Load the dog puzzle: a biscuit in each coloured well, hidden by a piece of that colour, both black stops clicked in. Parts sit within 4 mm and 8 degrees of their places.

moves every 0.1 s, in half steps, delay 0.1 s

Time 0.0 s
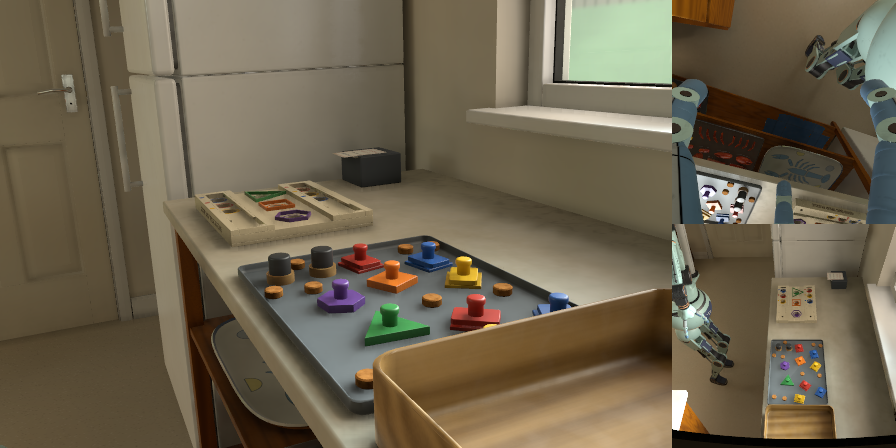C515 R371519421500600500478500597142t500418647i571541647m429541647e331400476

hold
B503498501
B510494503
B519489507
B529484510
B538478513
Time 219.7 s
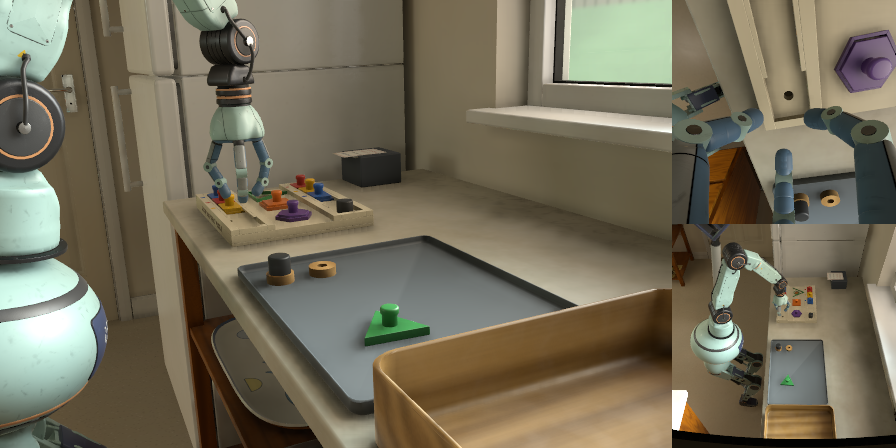C515 R461557520500600501596500471044t500470646i525515646m474515646e422429476

R537500398500488500500
R537500398497488501500
R536502396498490499500
R537504394498490499500
R538504396498488499500
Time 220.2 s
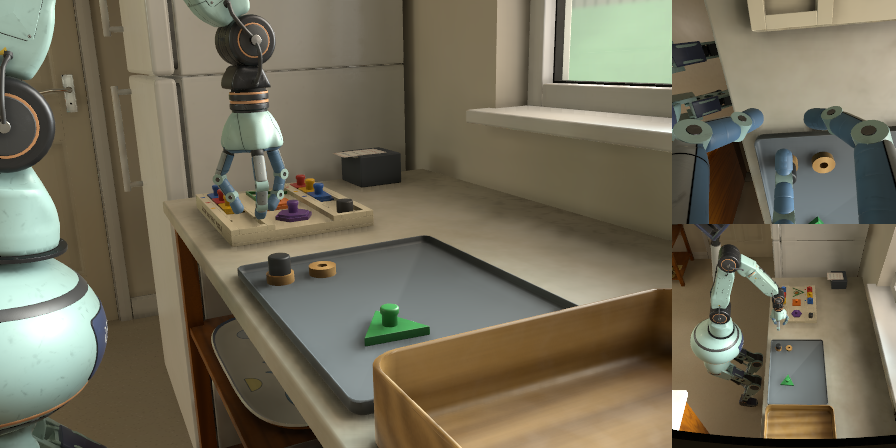C515 R471558492500600501598501481044t500470646i525515646m474515646e421428469

R535508402498490499500
R532512414498492499500
R525514435498494499500
R517510457498496499500
R508506477
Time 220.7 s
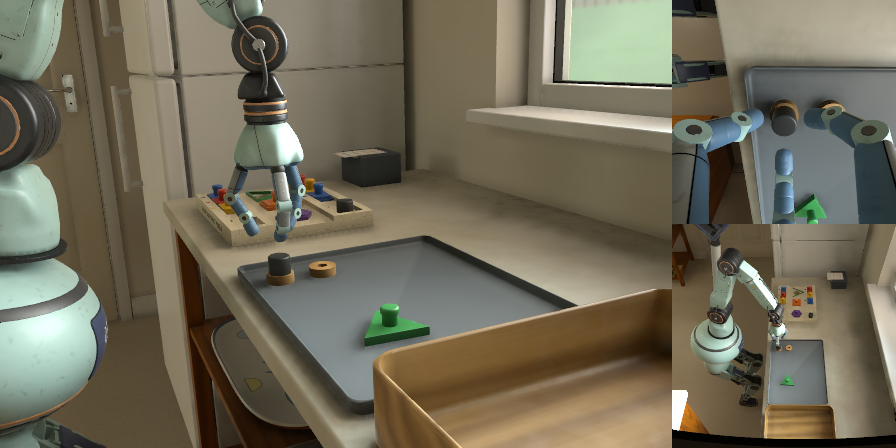C515 R479560470500600501599500489044t500470646i525515646m474515646e426429466

hold
hold
hold
R500506504
R499514506
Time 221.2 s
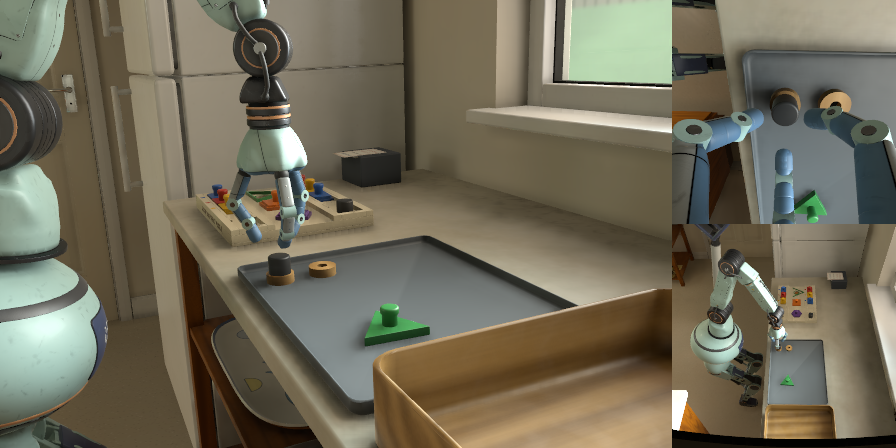C515 R479561468500600500599500489044t500470646i525515646m474515646e427429466

R499528506
R500536504t500504500i497498500m504498500
R501532503
R500522500t500504501
R498510499t500504500i497498500m504498500
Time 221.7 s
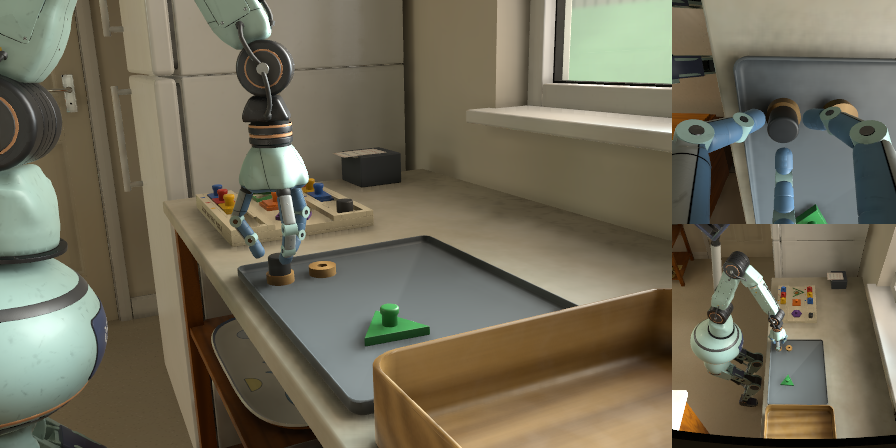C515 R480568469500600500599500489037t500473646i523513646m477513646e433432467

Rt500504500i497498500m504498500
R500500500t500505500i497498500
Rt500504500i497498500m504498500
Rt500504500i497498500m504498500
Rt500499500i496498500m499500500
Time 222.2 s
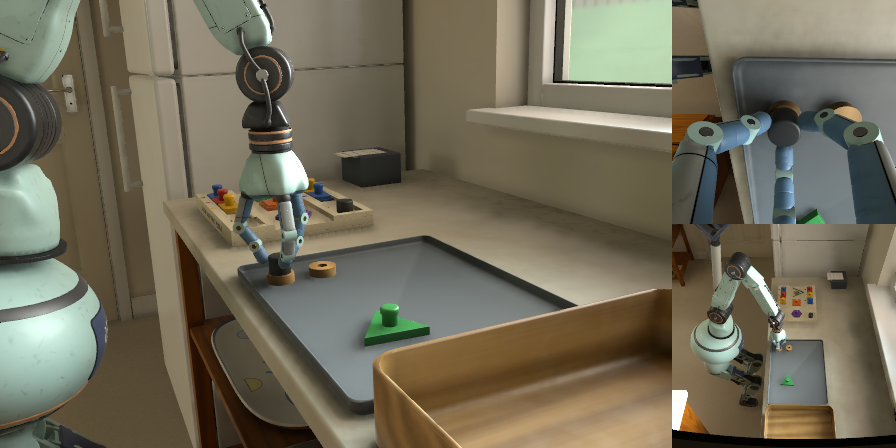C515 R479569469500600500599500489028t500479647i520511646m481511647e434432467

R500498500t500514493i483490491m517490490
R500490500t500528484i467481476m533480475
R499476502t500532480i465480471m537479470
R498452505t500527484i469482477m532481476
R496436514
R487440543t500526485
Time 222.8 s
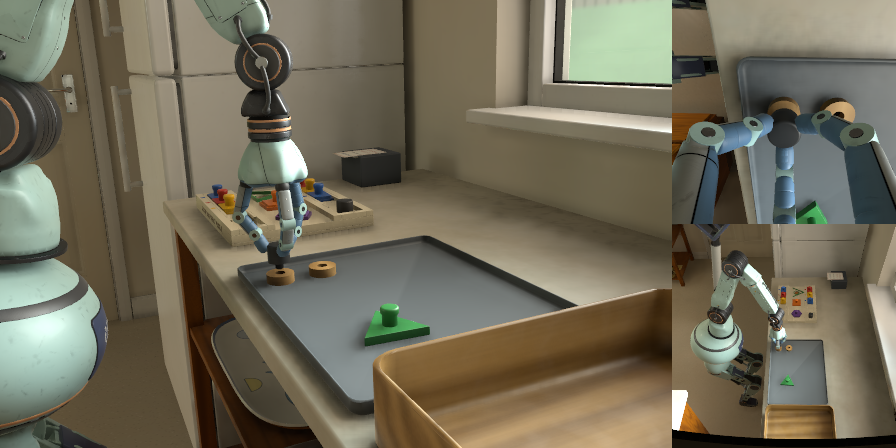C515 R479561470500600500599500489024t500481645i517510645m483511645e425429466

R477458571t500530482i466480472m535479472
R470476592499498502500t500533479i463478467m538477467
R467490602t500536475i460476462m541475461
R466498605
R466500605t500535475
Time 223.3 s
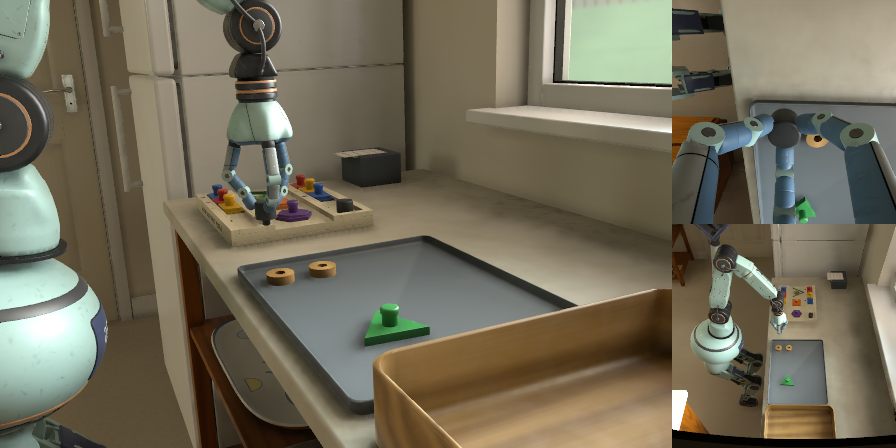C515 R472553492500600499599500490023t500481645i517510645m483511645e417427468

R465502607
R465502607
R465506603
R470512592
R475526574
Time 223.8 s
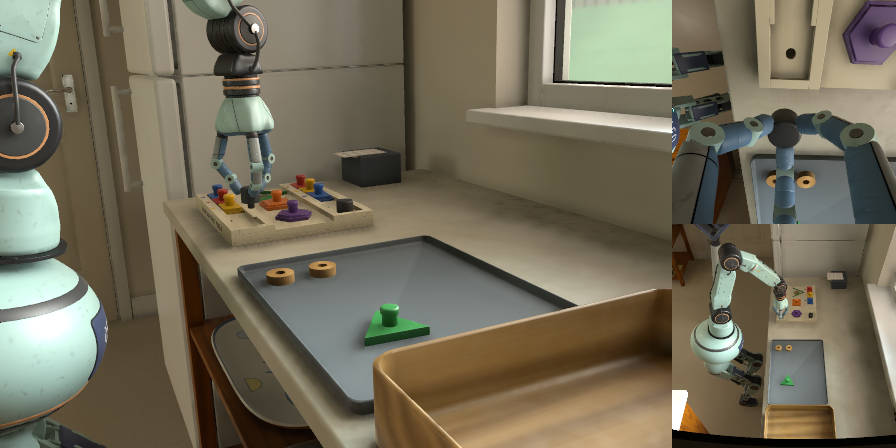C515 R462554519500600499599500490023t500481645i517510645m483511645e421429476

R483536552
R492536527
R496528509t500533478i462476465m539475465
R498516499t500528483i467479473m534478473
Rt500525486i470481477m531480477
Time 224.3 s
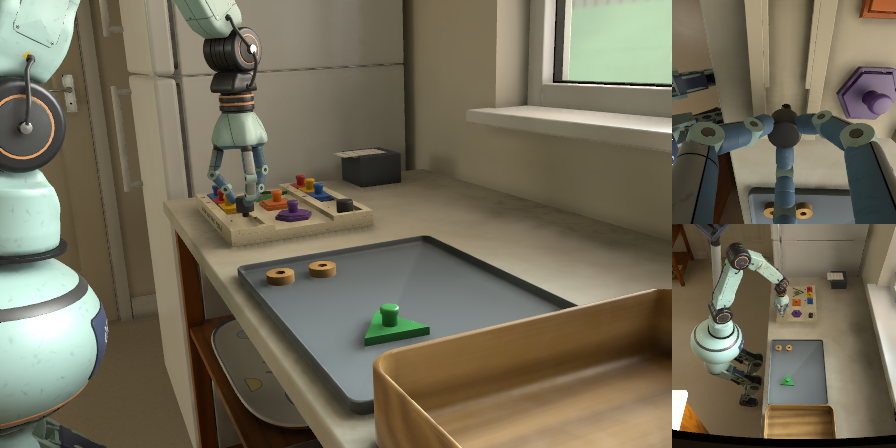C515 R459561529500600500599500490023t500481645i517510645m483511645e426432483

hold
hold
R504506502
R505514504
R503522503
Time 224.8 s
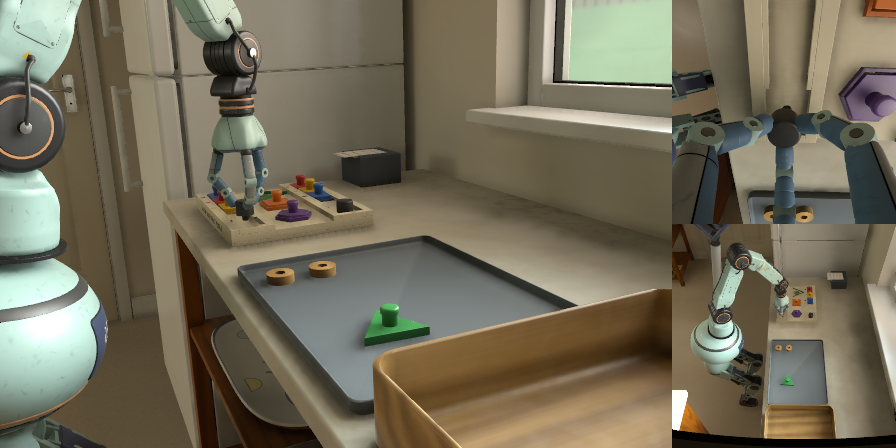C515 R459563529499600500599501490024t500480645i517510645m483511645e427433485

R502524501
R502522501
R500516500
R500508500
hold
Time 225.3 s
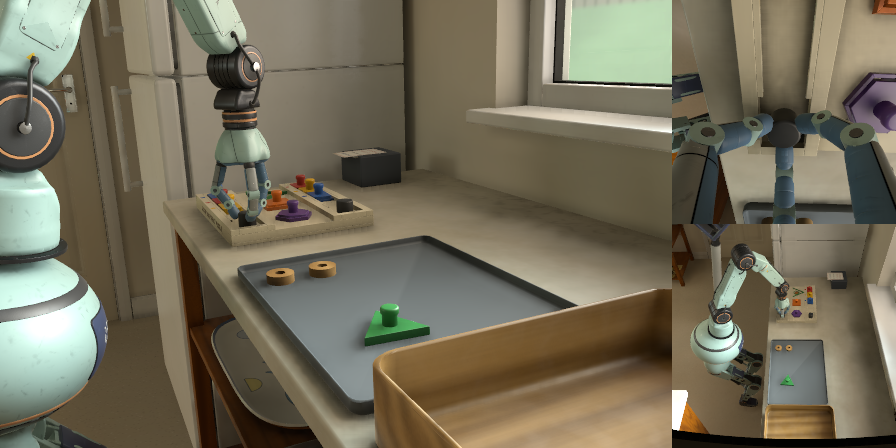C515 R459568529499600500599501490024t500480645i517510645m483511645e429435487

Rt500530482i466479472m534478472
R500502500t500533479i463477467m538476467
R500504500t500536475i460476461m540474461
R500508500
R500514500i461476462
R500522500t500535476
R500528500t500535475i461477463m541476462
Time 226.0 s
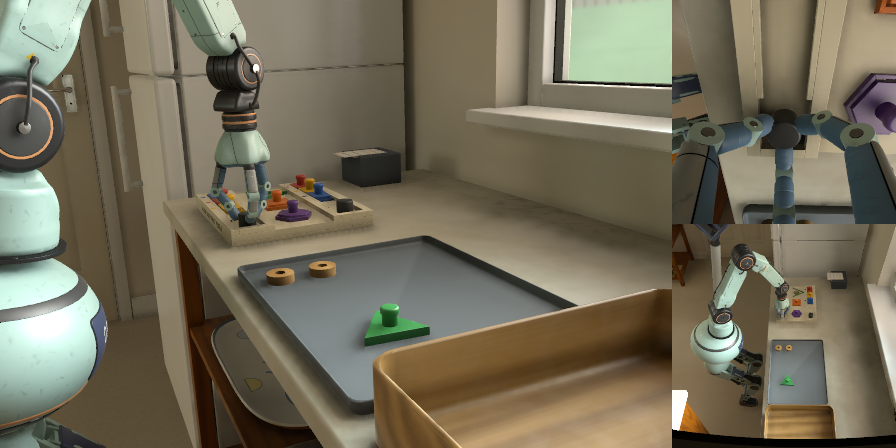C515 R459568529500600501599500490023t500481645i516510644m483510645e430435488

R500534500
R502536501
R502536501
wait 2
R502524501
R502514501
